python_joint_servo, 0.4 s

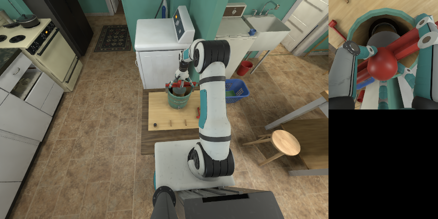R joints 1 48 82 0 50 0, 683 -6 295, -1 1 -100, 100 -2 -1, 50, tips 0 -32 145, 89 -29 145, 18 26 146, -20 27 146, -98 -32 142. Torso joints 869. Base. Camera 12 182 1039, 50 -4 -86, -8 -100 0
arm.servo_j([0.013, 0.841, 1.439, 0.008, 0.866, -0.004])
arm.gripper.move(0.050)
arm.move_thumb(0.000, -0.032, 0.145)
arm.move_index(0.089, -0.029, 0.145)
arm.move_middle(0.018, 0.026, 0.146)
arm.move_ring(-0.020, 0.027, 0.146)
arm.move_little(-0.098, -0.032, 0.142)
torso.move(0.869)
base.move(0.000, 0.000, 0.000)

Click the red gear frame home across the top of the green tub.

arm.servo_j([0.014, 0.888, 1.372, 0.005, 0.878, -0.002])
arm.gripper.move(0.035)
arm.move_thumb(0.000, -0.002, 0.128)
arm.move_middle(0.003, 0.004, 0.132)
arm.move_ring(-0.004, 0.001, 0.130)
arm.move_little(-0.100, -0.033, 0.140)
